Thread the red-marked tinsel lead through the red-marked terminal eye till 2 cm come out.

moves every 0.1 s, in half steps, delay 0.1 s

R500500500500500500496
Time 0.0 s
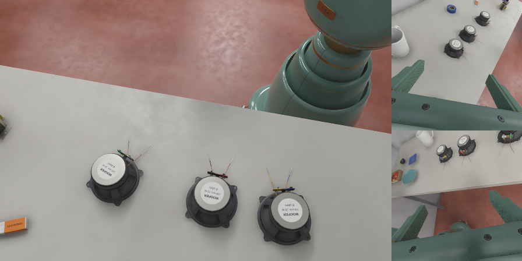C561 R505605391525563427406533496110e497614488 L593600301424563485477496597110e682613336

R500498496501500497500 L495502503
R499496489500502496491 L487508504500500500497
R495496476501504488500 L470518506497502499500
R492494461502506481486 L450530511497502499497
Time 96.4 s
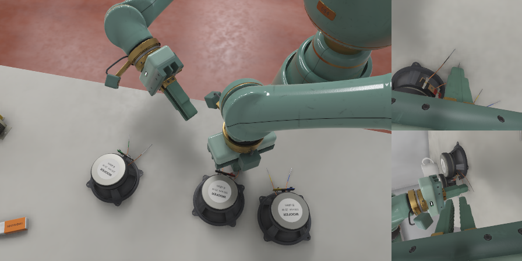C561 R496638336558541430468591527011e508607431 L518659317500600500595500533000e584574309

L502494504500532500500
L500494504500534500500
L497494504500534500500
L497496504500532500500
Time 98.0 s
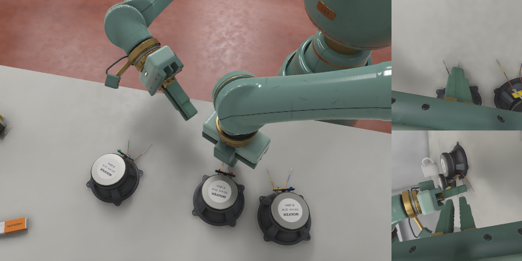C561 R496638336558541430468591527011e508607431 L515656318500600500578500437000e581572311

L496494500500534500500
L496496500498532501500
L497496499498526501500
L497496499500520500500
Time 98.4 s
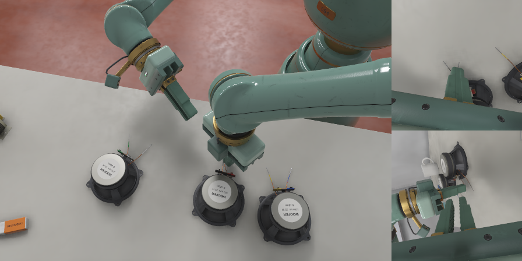C561 R496638336558541430468591527011e508607431 L514655318500600499560499420000e580571312

L497496499500512500500
hold
hold
hold
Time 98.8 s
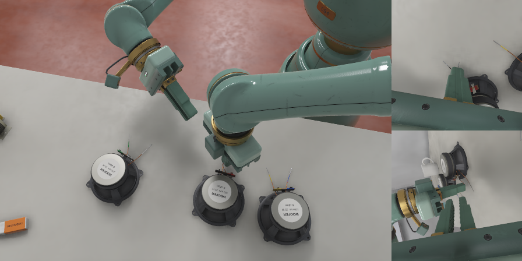C561 R496638336558541430468591527011e508607431 L513655318500600499551499414000e579571312

L507504501500496500500
L513510500500492500500
L517510498500486500500
L521508497500480500500
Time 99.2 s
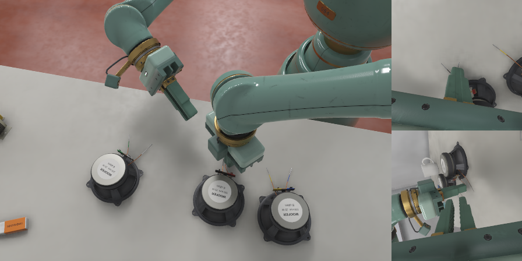C561 R496638336558541430468591527011e508607431 L515656318500600499555499416000e580571311

L522504496500478500500
L523502493500478500500
L522498491500478500500
L520496490500478500500
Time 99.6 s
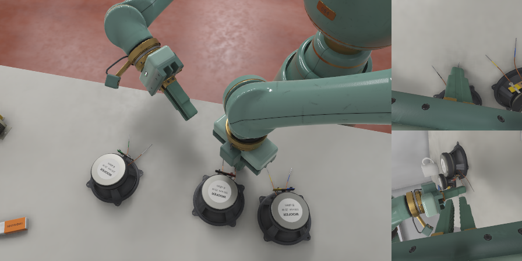C561 R496638336558541430468591527011e508607431 L520657317500600499568499427000e584571309

L516490488504486498500
L514486489505494496500
L513484489506498495500
L509482491507500492500
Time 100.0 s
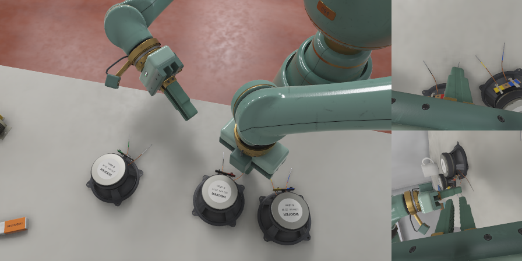C561 R496638336558541430468591527011e508607431 L523655314502600501574499433000e587570307

L505480491509500491500
L502478495511500490500
L498478496511500490500
L495478498511500490500
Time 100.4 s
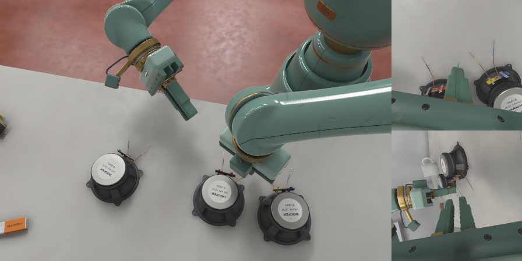C561 R496638336558541430468591527011e508607431 L524651312509599509574499433000e587569307

L493482503509498491500
L489486510506494495500
L487492511504484498500
L486496513500476500500
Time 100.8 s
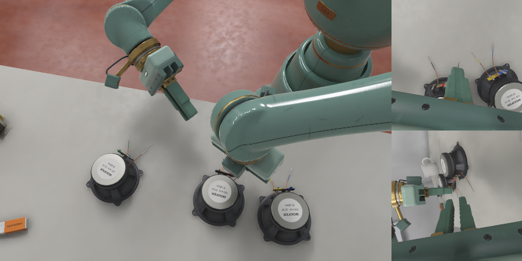C561 R496638336558541430468591527011e508607431 L522647313513598515577500436000e583569309

L486500511496470502500e493496503
L485502510493466503500
L487502506491466504500
L488504503491466504500
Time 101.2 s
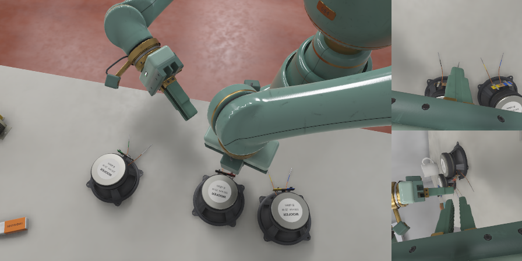C561 R496638336558541430468591527011e508606431 L518648315508599515590499456000e582568310

L487504502491466504500
L487504500488466503500
L487504500487468502500
L488504497487470502500
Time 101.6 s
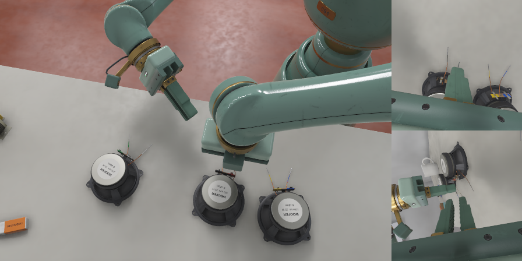C561 R496638336558541430468591527011e508606431 L515649315502600508598499480000e582568310

L488504494486472502500
L491504495487476502500
L495502498494486501500
hold
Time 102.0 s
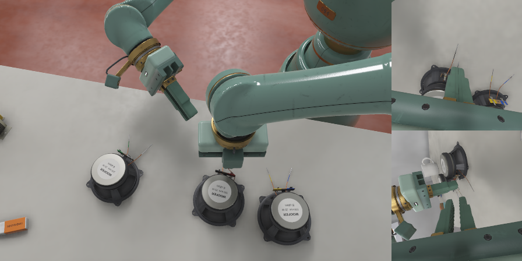C561 R496638336558541430468591527011e508606431 L513650314501600499600499499000e580568311

hold
L501498502
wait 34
L498498501
L495498503500498500500
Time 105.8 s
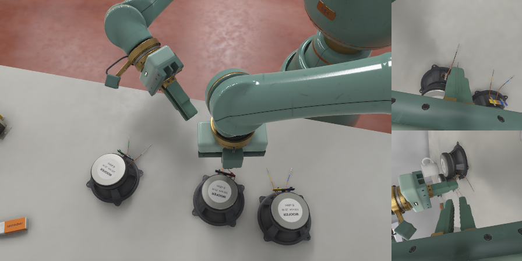C561 R496638336558541430468591527011e508606431 L513650314500600499600500500000e580568312

L493498503
L492500502500498500500
L494500501
L495500503500498500500
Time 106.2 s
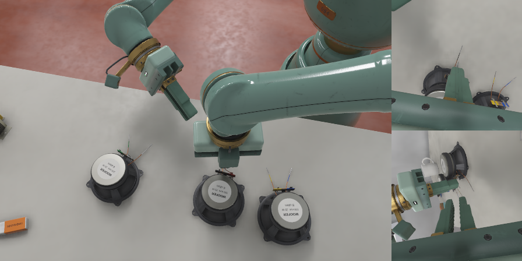C561 R496638336558541430468591527011e508606431 L511650315501600500600499501000e578568313

L496500502498496501500
L496502502
L496502500500498500500
L496502500
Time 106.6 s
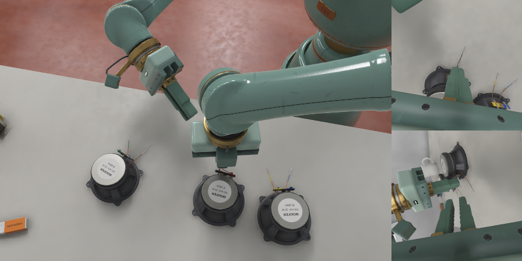C561 R496638336558541430468591527011e508606431 L510650315500600499600500503000e577569313

L498502501501498502500
L498502501
L500500500500498500500
hold
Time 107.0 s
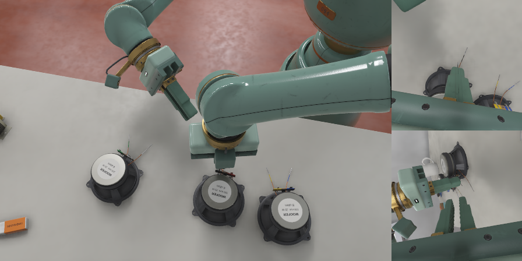C561 R496638336558541430468591527011e508606431 L509651315500600500600500505000e577570314

hold
L501498502
hold
L502498504
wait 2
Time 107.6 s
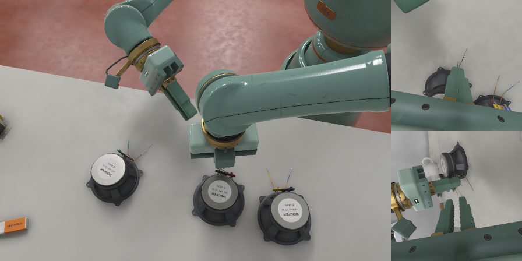C561 R496638336558541430468591527011e508606431 L509651315500600499600500505000e577570314

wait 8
L498498501
hold
L498500501
L498500501
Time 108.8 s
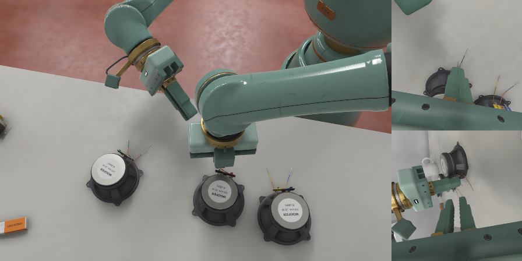C561 R496638336558541430468591527011e508606431 L509651315500600499600500505000e577570314

L498498501
hold
hold
L498498501
L496498502
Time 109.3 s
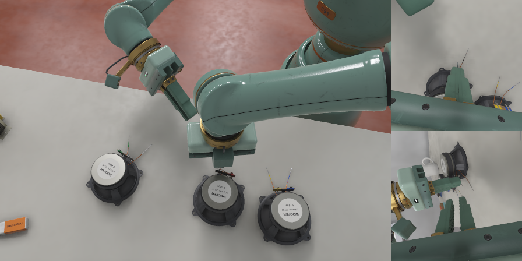C561 R496638336558541430468591527011e508606431 L509651315500600499600500505000e576570314

hold
hold
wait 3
L506502504500504500500
L513504505500508500500
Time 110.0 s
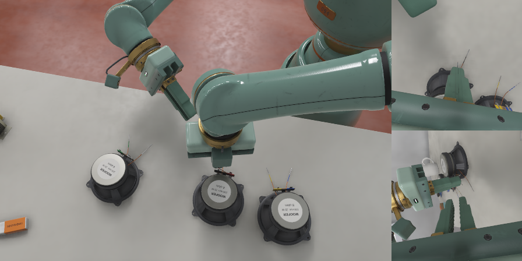C561 R496638336558541430468591527011e508606431 L508651315500600499600500505000e576570315

L518506505500512500500
L520510506500516500500
L521514507500522500500
L519514507500526500500
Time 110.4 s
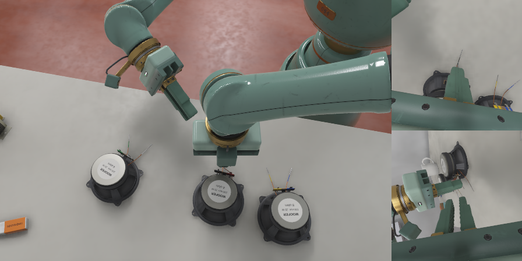C561 R496638336558541430468591527011e508606431 L511653316500600499600500496000e578570313

L519514507500530500500
L518514505500530500500
L517514503500532500500
L514512502500530500500
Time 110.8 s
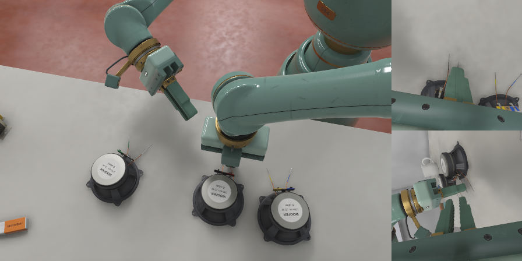C561 R496638336558541430468591527011e508606431 L515656318500600499597500475000e580570311

L510508502500520500500
L504506500500510500512
hold
L501500502
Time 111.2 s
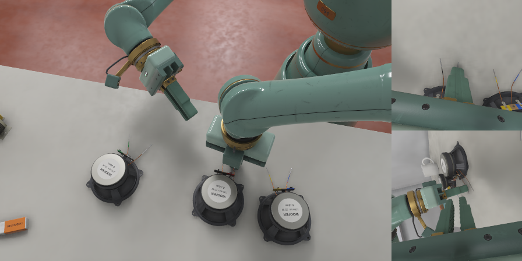C561 R496638336558541430468591527011e508606431 L517658318500600499592499460007e582571310

hold
hold
L500496500495500503500
L500494500487500506500
L503490501482500509500
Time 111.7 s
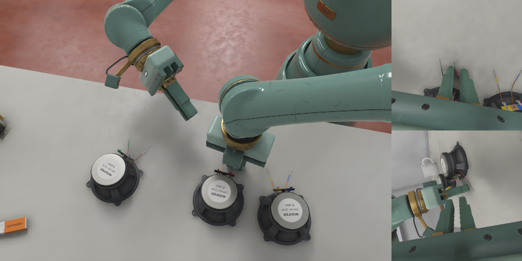C561 R496638336558541430468591527011e508606431 L517658318500600498591499459012e582571310

L503490501480500510500
L503490501482500509500
L500492500486500507500
L500496500491500504500
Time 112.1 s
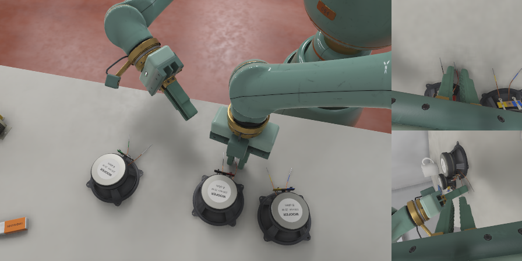C561 R496638336558541430468591527011e508606431 L517656318493599484591500459012e582567310

hold
L501498502
hold
hold
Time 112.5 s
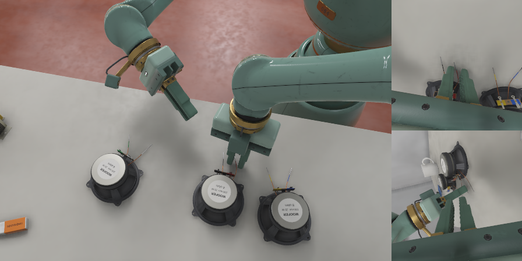C561 R496638336558541430468591527011e508606431 L517656318491598480591500459012e582566310

R497498504 L502500499496494500500
R493494508 L502500499491488500500
R487492511 L500500500486482502500
R486492513 L500500500483476502500
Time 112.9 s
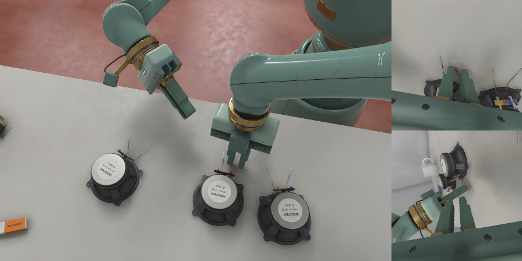C561 R495637337558541430468591527011e508606432 L517656318492597476594499465012e581566311

R489492510 L501498497481474502500
R493494508 L501498497481474502500
R495496504 L502498499482476504500
L502498499482474504500
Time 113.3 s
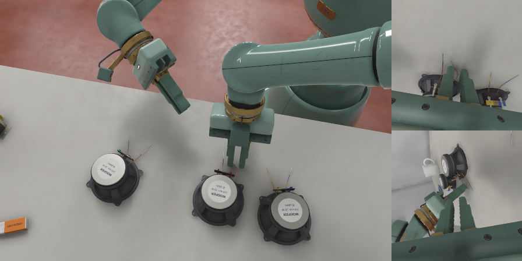C561 R493636339558541430468591527011e506605433 L517656317496592462599497484012e576565315

L502498499481474502500e476506523
L502500499483476502500e478516519
L503500501486480502500
L503498501487484502500
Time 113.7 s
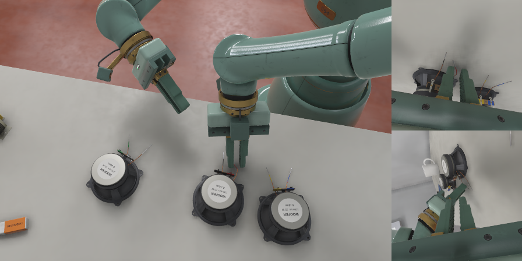C561 R493636339558541430468591527011e506605433 L517656317502587450600499503012e571566320

hold
L500498500498498501500
hold
hold
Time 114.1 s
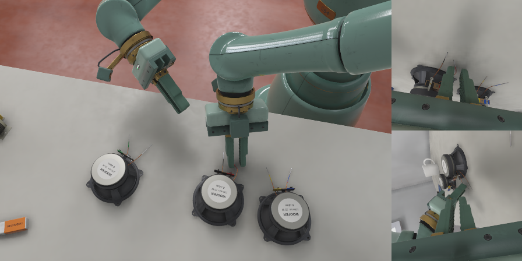C561 R493636339558541430468591527011e506605432 L517656317504585447600500508012e569567322

R488492512 L501500502500492500500
R474486524 L500500500500482500500
R462480532 L500500500499476498500
R458478533 L500500500500472500500
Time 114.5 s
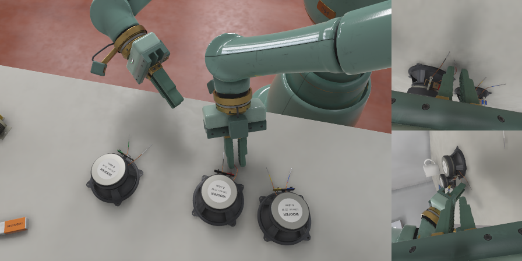C561 R489634342558541430468591527011e505604434 L517656317509585447599500517012e568568323

R462480532 L500500500500468500500
R470482526 L499500498500468500500
R483490515 L500502500500476500500
L501504502500484500500
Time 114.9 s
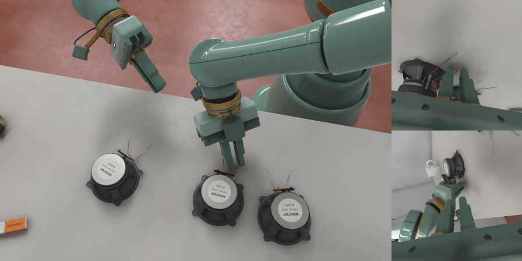C561 R481630348558541430468591527011e501599436 L517656316521584451592500539012e565571326

R503498501 L501504502500490500500
L501502502500494500500
hold
L500500500500498500500
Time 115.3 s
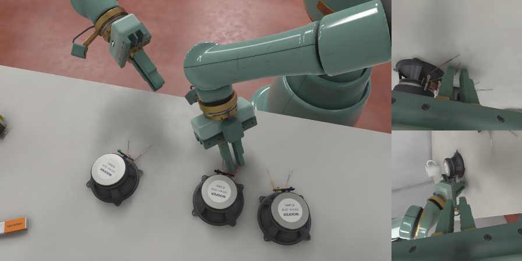C561 R481630348558541430468591527011e501599436 L517657317524584452589500546012e564572328

hold
hold
L500500500500502500497
hold
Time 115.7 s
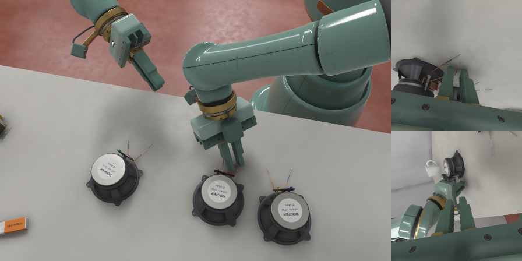C561 R481630348558541430468591527011e501599436 L517657317525584452589500546012e563572328

hold
L501500502500500500497
hold
L501500502500500500505
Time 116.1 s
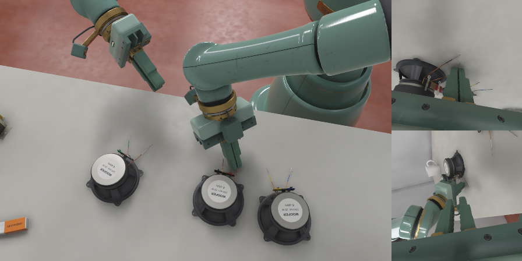C561 R481630348558541430468591527011e501599436 L517657317525584452589500546001e563572328

hold
L500500500
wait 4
L502498499502490504500
L504498498504480505500
L504496498506474504500
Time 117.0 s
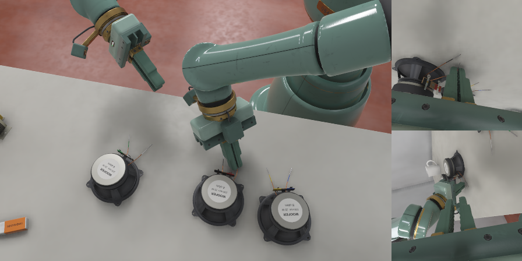C561 R481630348558541430468591527011e501599436 L517657316526585454587501550002e564573328

L504494498506468504500
L505494497507466505500
L505494496507466505500
L505494496505466506500
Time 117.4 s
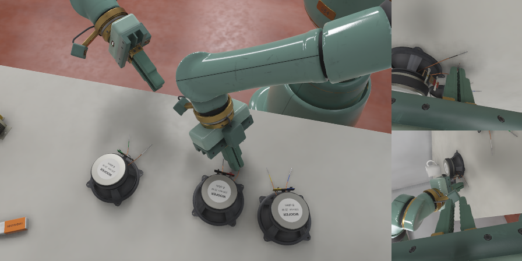C561 R481630348558541430468591527011e501599436 L518656316532588466572500569002e564574327

L504494498505466506500
L504494498505464506500
L504494498504464509500
L504496498504466509500
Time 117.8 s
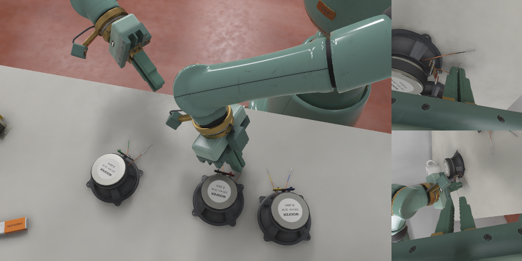C561 R481630348558541430468591527011e501599436 L519655315535591479551500586002e565575325

L504496498503466507500
L504496498503466507500
L504498498502466508500
L504498498502470508500
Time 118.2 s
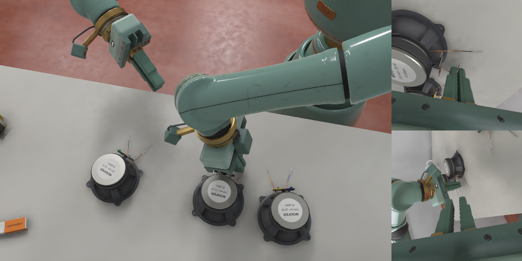C561 R481630348558541430468591527011e501599436 L519655315534594490527500596002e568576322

L502498499501478506500
L501498502501488502500
L501498502
hold
